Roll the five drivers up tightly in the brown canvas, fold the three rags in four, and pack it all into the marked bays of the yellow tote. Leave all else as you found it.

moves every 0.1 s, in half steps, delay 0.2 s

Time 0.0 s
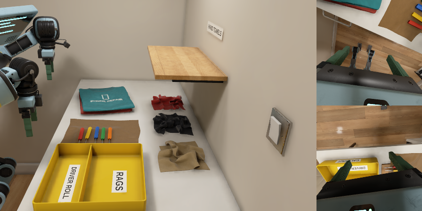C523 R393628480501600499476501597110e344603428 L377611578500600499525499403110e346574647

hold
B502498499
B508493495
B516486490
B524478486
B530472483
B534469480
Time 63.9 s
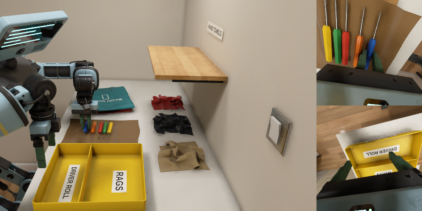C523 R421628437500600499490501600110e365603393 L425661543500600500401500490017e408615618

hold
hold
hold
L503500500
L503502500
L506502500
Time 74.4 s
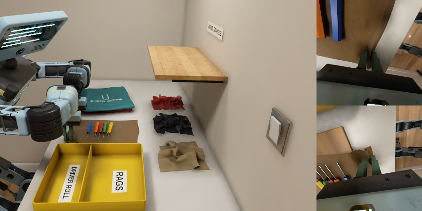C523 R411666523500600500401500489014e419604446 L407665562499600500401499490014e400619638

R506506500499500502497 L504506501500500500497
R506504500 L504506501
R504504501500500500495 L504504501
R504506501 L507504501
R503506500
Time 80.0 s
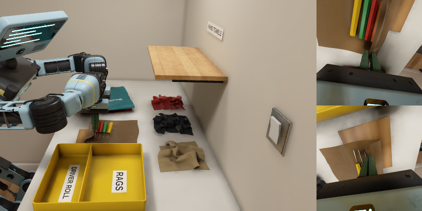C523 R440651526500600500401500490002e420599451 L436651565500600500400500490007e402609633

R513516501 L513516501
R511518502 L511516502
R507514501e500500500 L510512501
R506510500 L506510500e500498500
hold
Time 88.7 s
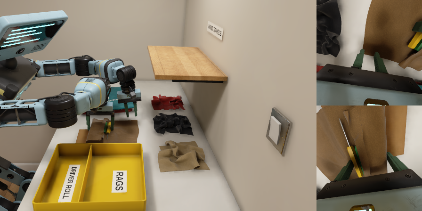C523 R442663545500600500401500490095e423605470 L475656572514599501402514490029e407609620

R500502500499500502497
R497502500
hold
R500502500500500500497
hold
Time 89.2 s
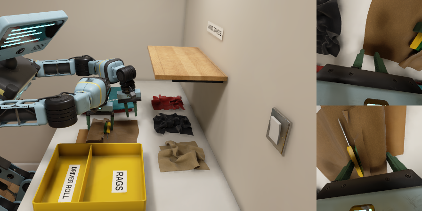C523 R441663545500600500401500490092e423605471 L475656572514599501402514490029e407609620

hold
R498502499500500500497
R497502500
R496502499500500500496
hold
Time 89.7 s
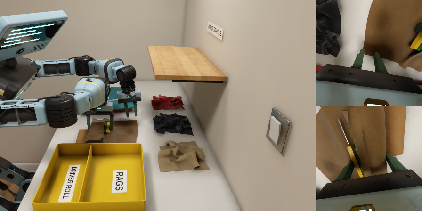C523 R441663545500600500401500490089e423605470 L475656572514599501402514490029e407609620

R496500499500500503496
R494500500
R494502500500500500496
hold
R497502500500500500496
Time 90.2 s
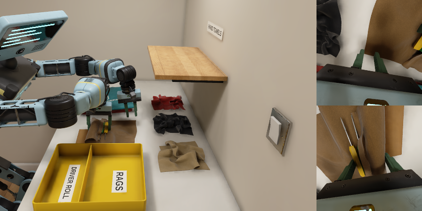C523 R440663545500600500401500489081e423605470 L475656572514599501402514490029e407609620

R496500499
hold
hold
hold
hold
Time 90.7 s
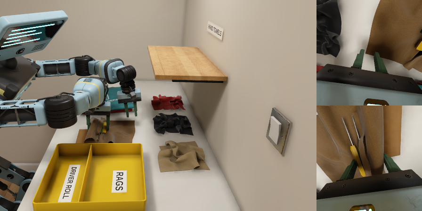C523 R439663545500600500401500489074e423605470 L475656572514599501402514490029e407609620

hold
L501500490500500503497
L501502477499500504490
L502504462500500506500
L503508454501500508494
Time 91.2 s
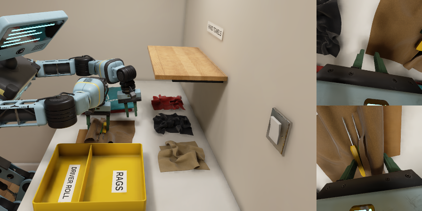C523 R439663545500600500401500489074e423605470 L475656572513599501401513489026e408609618

L504508450499500510500
L504510450498500509496
L502510449499500507500
L502512449499500507500
L501514450500500506500
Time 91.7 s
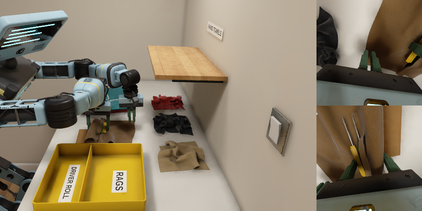C523 R439663545500600500401500489074e423605470 L476658560506600500401506490009e410610604

L500516457500500506500
L501520474
L501522493500500500503
L502514501500500500503
L502504501500500500503
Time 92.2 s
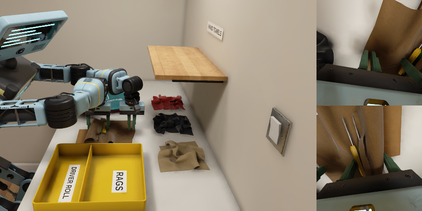C523 R439663545500600500401500489074e423605470 L477662548500600500401500490009e410612587

L500500497500500500496
hold
L500500500
hold
hold
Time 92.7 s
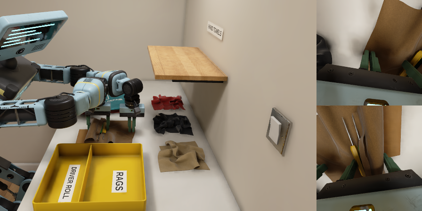C523 R439663545500600500401500489074e423605470 L477664548500600500401500490006e410613586

hold
L500502500
L500504500
L500506500
L500506500
L500506500
hold
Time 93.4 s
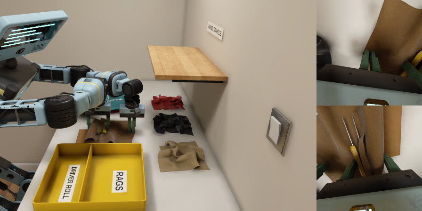C523 R439663545500600500401500489074e423605470 L477665548500600500401500490006e410613586

L500506500
hold
hold
hold
hold
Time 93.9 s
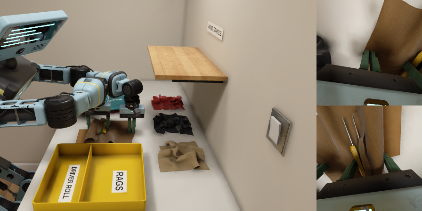C523 R439663545500600500401500489074e423605470 L477665548500600500401500490006e410613586

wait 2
R497500500
R494500500
R493500499
R494500498
R493500499
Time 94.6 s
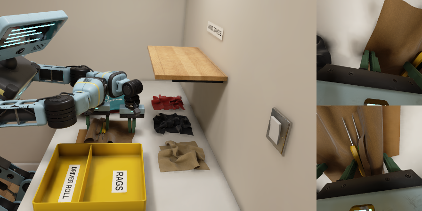C523 R438663545500600500401500489074e423605470 L477665548500600500401500490006e410613586

R494500500
R494500500
R493500499
R493500499
R493500499
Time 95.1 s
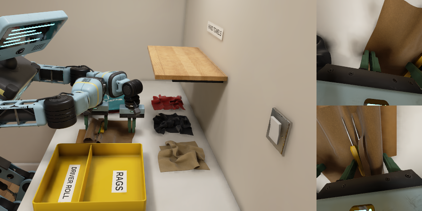C523 R437663545500600500401500489074e423605469 L477665548500600500401500490006e410613586

R493500499
R494500500500500500497
R497500500
R497500500500500500497
R498500499
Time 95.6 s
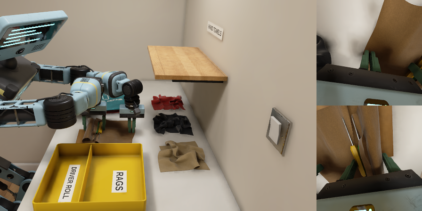C523 R435663545500600500401500489071e423605468 L477665548500600500401500490006e410613586

R498500499500500500497
hold
R497500500
hold
hold
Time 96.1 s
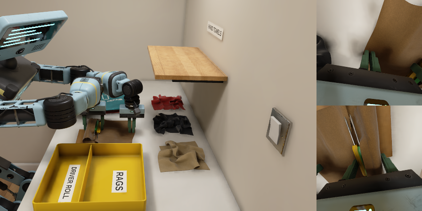C523 R434663545500600500401500489065e423605468 L477665548500600500401500490006e410613586

R500502500500500500497
R498502499500500500508
R497500500500500500497
R497500500
hold
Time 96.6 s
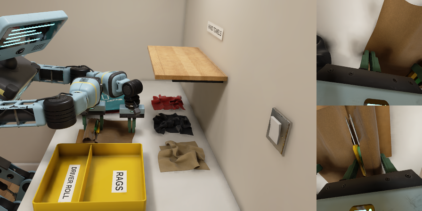C523 R433663545501600500401500489063e423605468 L477665548500600500401500490006e410613586

R498500499
R498500499502500501497
hold
R499502502
hold
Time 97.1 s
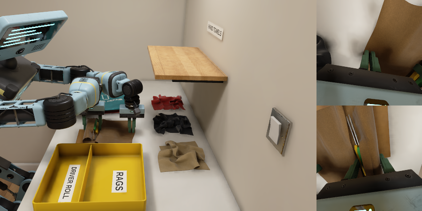C523 R433663544500600500401500489056e423605468 L477665548500600500401500490006e410613586

hold
R500500500
hold
hold
hold
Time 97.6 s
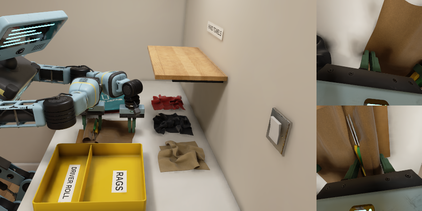C523 R432663545500600501401500489056e423605468 L477665548500600500401500490006e410613586

R501500498499500502506
hold
hold
hold
hold
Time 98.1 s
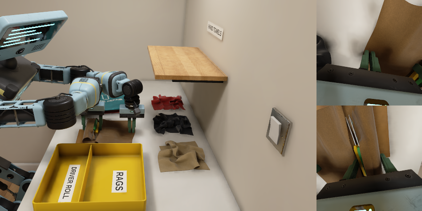C523 R432663544499600500401500489062e423605468 L477665548500600500401500490006e410613586

hold
hold
hold
hold
hold
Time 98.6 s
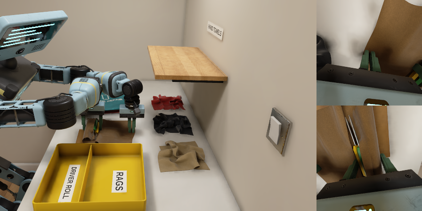C523 R432663544499600500401500489063e423605468 L477665548500600500401500490006e410613586

hold
hold
hold
hold
hold
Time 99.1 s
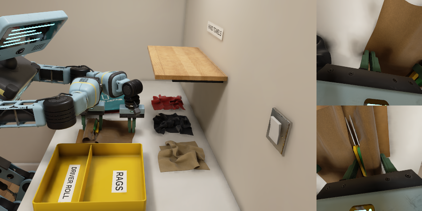C523 R432663544499600500401500489063e423605468 L477665548500600500401500490006e410613586

hold
hold
hold
hold
hold
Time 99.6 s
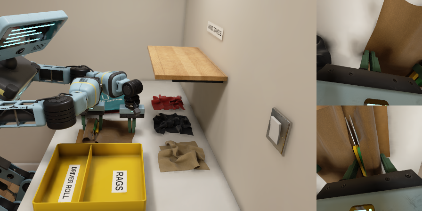C523 R432663544499600500401499489063e423605468 L477665548500600500401500490006e410613586

hold
L502504501500500500500
hold
L504504501500500497500
L507504501501500496500
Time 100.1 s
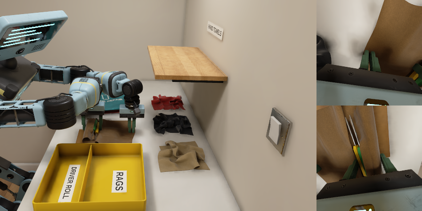C523 R432663544499600500401499489063e423605468 L477665548500600500401500490006e410613586

L509504502501500496500
L510504501501500496500
L511504502500500494500
L510504501500500494500
L509504502501500496500
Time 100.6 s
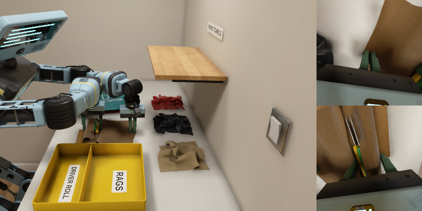C523 R432663544500600500401500489063e423605468 L478665548503600501401503490006e410613587

L509504502501500496500
L510504501501500496500
L510502501500500494500
L507504501
L506504502501500496500
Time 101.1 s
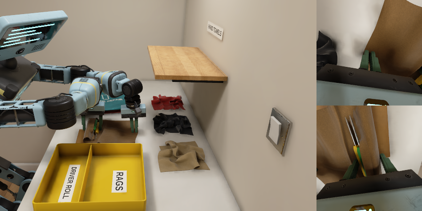C523 R432663544499600500401499489063e423605468 L481665548507600501401507490006e410613587

L504504501
hold
hold
hold
R502500501500500500503
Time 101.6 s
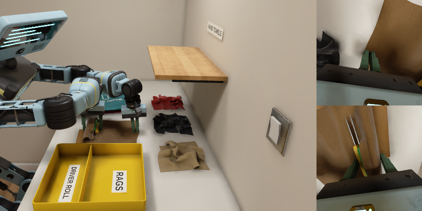C523 R432663544499600500401499489063e423605468 L482665549510599501401510490006e410613588

R502500501500500500505
R503500500
hold
R503500500
R504500501500500500504
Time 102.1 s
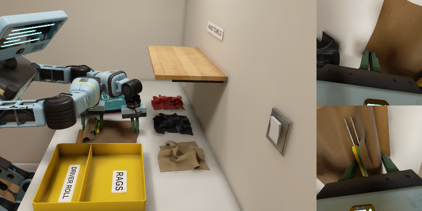C523 R433663545500600500401500489068e423605468 L482665549510599501401510490006e410613588

hold
R503502500
R503502500
R503500500501500498504
R503500500
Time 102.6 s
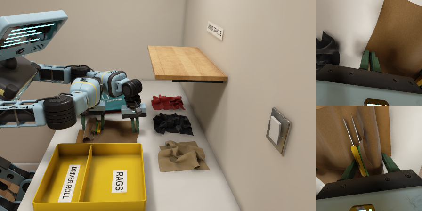C523 R433663545500600500401500489072e423605468 L482665549510599501401510490006e410613588

R504500501
hold
R502500501500500500504
R503500500
hold
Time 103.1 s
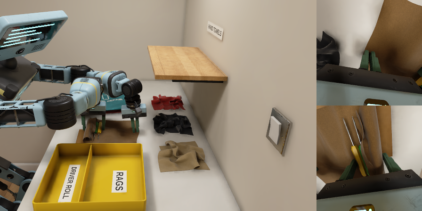C523 R434663545500600501401500489076e423605468 L482665549510599501401510490006e410613588

R503500500
R503500500500500500504
R504500501
hold
R503502500
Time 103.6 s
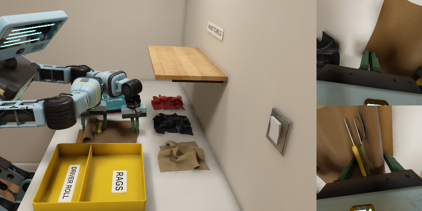C523 R435663545500600501401500489084e423605468 L482665549510599501401510490006e410613588

R503502500500502500505
R504500501
hold
R503500500
R503500500500500500504
